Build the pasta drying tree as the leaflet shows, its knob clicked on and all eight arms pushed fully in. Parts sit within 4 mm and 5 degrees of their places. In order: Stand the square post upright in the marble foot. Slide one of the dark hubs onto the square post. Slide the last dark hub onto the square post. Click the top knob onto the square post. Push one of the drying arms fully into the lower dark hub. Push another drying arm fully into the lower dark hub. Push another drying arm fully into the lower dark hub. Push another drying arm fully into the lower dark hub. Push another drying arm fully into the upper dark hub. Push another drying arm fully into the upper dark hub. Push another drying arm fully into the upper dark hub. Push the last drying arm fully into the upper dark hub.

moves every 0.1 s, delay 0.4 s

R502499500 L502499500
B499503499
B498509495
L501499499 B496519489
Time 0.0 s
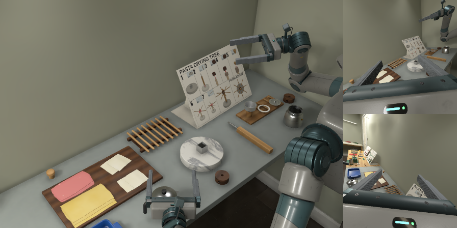C538 R563679585401513497496494600128e658739627 L502724464498507600600503502128e568772384

B493529483
B491538479
B489546474
B488553470
B486559466
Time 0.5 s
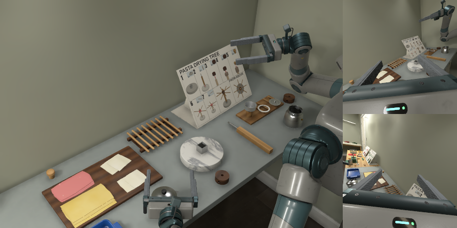C538 R563679583401513499498494600128e658739621 L498723463501507600600503499128e562772381

B486564464
B485568461
B485571460
B485572459
B485571460
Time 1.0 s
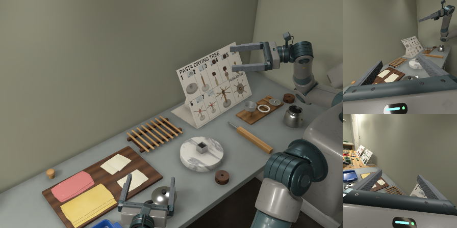C538 R558679568401513510509494599128e658739597 L481724457512507599599503488128e535772368

B485569461
B485565463
B486561465
B488555469
B489548473
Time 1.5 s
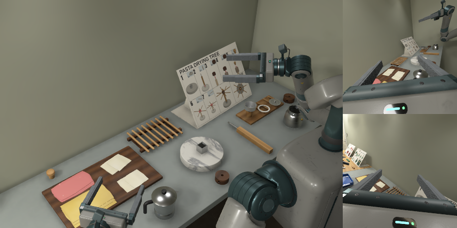C538 R551679553404513523522494597128e654739572 L459724452525507597597503475128e506772359

B491539477
B493531482
B495521487
B497512493
hold
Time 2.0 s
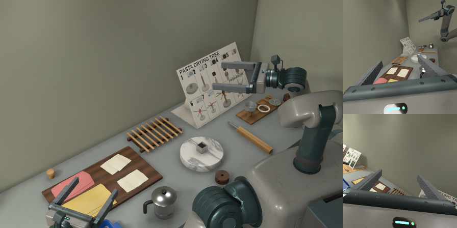C538 R542679540407514534534493594128e646740543 L439724451536507593593503464128e471772352

hold
hold
hold
hold
hold
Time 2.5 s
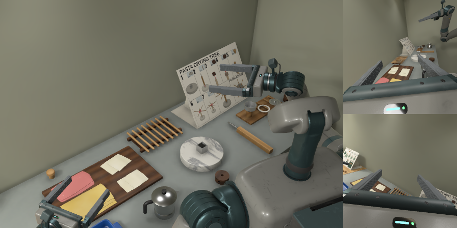C538 R541679538408513537536494593128e645740538 L436724451538507592592503461128e464772351

hold
hold
hold
hold
R501499499 L499499500500499500500
L497499502500497501500
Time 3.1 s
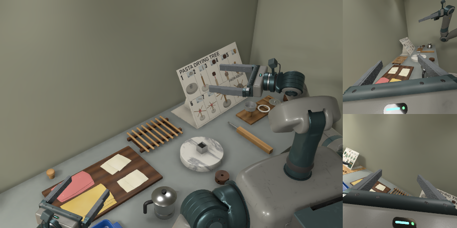C538 R541679538408513537536494593128e644739538 L436724451538507592592503461128e465772351

L494499504501495502500
L492499506501494502500e502499497
L488499507501492503500e502498495
L486499507501491504500e502497493
L483499508502489505500e503499494
L480498508502487506500e504500494
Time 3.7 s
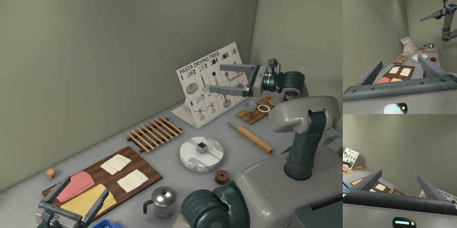C538 R541679538408513537536494593128e644739538 L435724452536507593593504464128e465772351

L477497508503485507500e505500493
L475495507503484508500e505499493
L474494506504483509500e506499492
L472492504504482511500e507498491
L471489501505481513500e507498490
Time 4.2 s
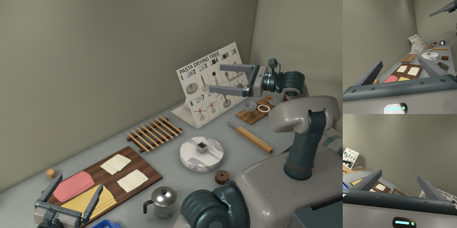C538 R541679538408513537536494593128e644739538 L428724455522507597597510477128e466771349

L471485498506481515500e507498490
L472481496506480516500e507498490
L473477493507480518500e507497490
L476472490508480521500e507496489
L479467487508480524500e507496489
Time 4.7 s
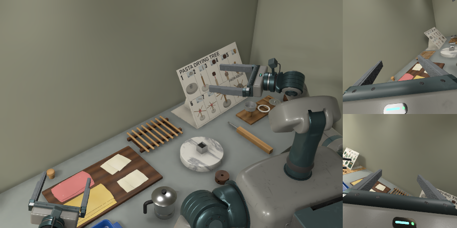C538 R541679538408513537536494593128e644739538 L414721458494502600596527506128e469770344

L483460486509480527500e505495490
L489454485509480530500e502494491
L496449485509481533500e498493492
L504445486508482537500e494491494
L512442490508483540500e490490497
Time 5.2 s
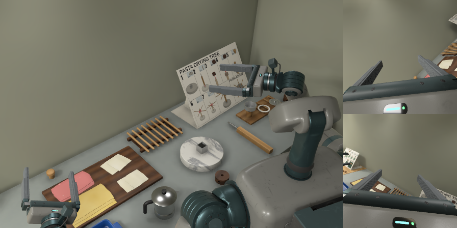C538 R541679538408513537536494593128e644739538 L403711455467486593578551536128e472769339

L521442494507485542500
L530446499506487543500
L539450504505489544500e479485504
L547456508504491545500e476484505
L556462512503493546500e475483507
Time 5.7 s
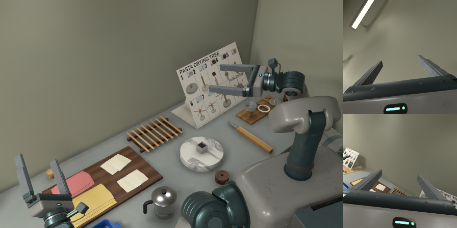C538 R541679538408513537536494593128e644739538 L402691450458458580537573557128e470765337

L564471515503495548500e474481507
L572479517503497549500e473479508
L578490518503499551500e472478509
L583500517503500553500e472478510
L586510515504500555500e472477512
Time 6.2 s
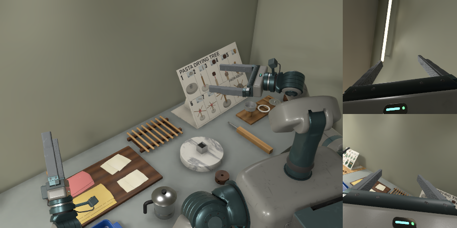C538 R541679538408513537536494593128e644739538 L418671452482432571477573564128e462760338

L588520512505501557500e472476513
L586530509507502559500e471474516
L581539505509504560500e471473516
L572548502510505561500e472472517
L561555499512507561500e472471519
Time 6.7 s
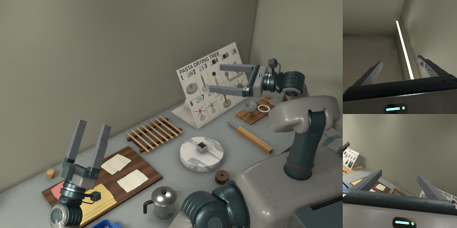C538 R541679538408513537536494593128e644739538 L454668460538436567429527565128e449750343

L548560497513508561500e473469518
L535563495513509560500e475468518
L520563495513510559500e477468516
L506562495512511557500e479468516
L493558495510512554500e480468516
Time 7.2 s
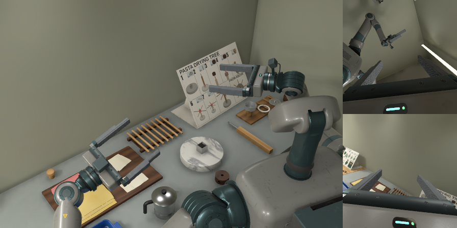C538 R541679538408513537536494593128e644739538 L485686462580482557442455567128e438739350

L481553495508512552500e482468515
L471546496507512549500e484469514
L464538496505511547500e486469512
L460530497504511544500e487471511
L457522497502510541500
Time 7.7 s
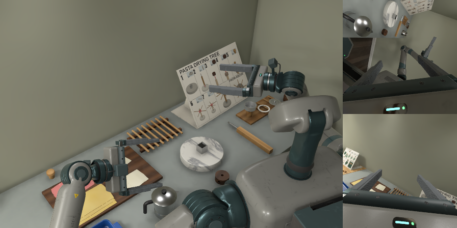C538 R541679538408513537536494593128e644739538 L490713460578542546509420559128e430727357

L455516497501509538500
L455510496500508535500
L457504496500507532500
L460499496499506529500
L463495496499504526500
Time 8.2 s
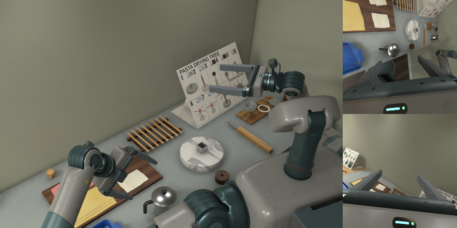C538 R541679538408513537536494593128e644739538 L474728459543581540566441547128e425715361

L467493496498504523500
L471492497498503519500
L476492497498502516500
L481493497499502513500
L485493497499501511500
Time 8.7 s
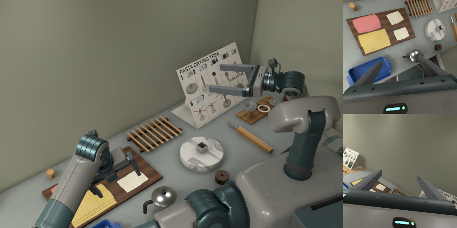C538 R541679538408513537536494593128e644739538 L457730457511592537588474540128e423708363

L490494498499501508500
L494496498
hold
hold
hold
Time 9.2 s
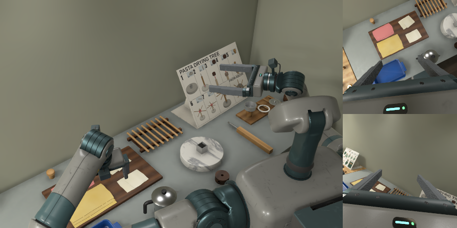C538 R541679538408513537536494593128e644739538 L446727456489593535593497537128e422703364

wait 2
L502498500
L503498499
hold
L503498499
hold
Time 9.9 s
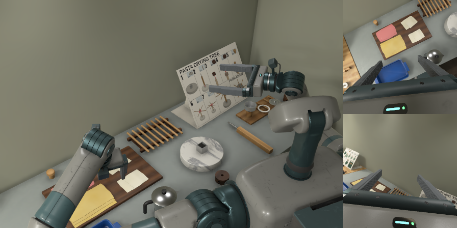C538 R541679538408513537536494593128e644739538 L445726456487593535593500536128e422703365

hold
hold
R506508503498501497500
R511518508495503494500
R518531515491505489500
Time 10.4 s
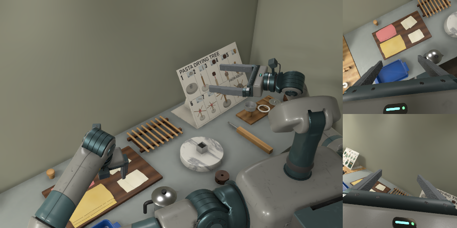C538 R541679538408513537536494593128e644739538 L445726456487593535593500536128e422702365

R523539519488506486500
R526546522487507483500
R527548523486507482460
R528549522486508482460 L501499499
R529548523486508482460
R529549522486508482460
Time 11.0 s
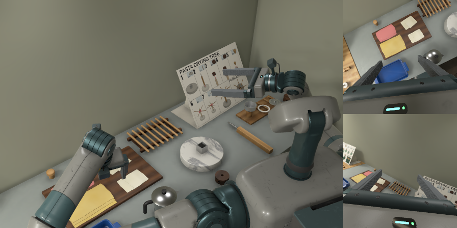C538 R545688542412526539540498592128e649739538 L445726456487593535593500536128e422702365

R529548522486508482468
R529548521486508482500e516492499
R529547520486507482500e520484500
R529547520486507482500e522480501
R530547520485508482500e521477502
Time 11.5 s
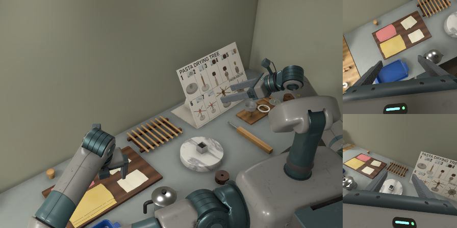C538 R556709552427555540550504587086e659736537 L445726456487593535593500536128e422702365

R530547520486508482500e517478502
R530546520486508482500e513477503
R530545520486508482500e508483503
R530545519486508482500e503480505
R530545519486507482500e502480505
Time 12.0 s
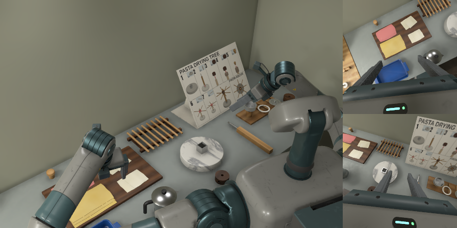C538 R568730561448580532560507579056e668731537 L445726456487593535593500536128e422702365

R530544519486507482500e499479506
R530542518487507483500e493485506
R528539517488507484500e489486507
R523532514490506487500e489490506
R517523511493505490500e491490505
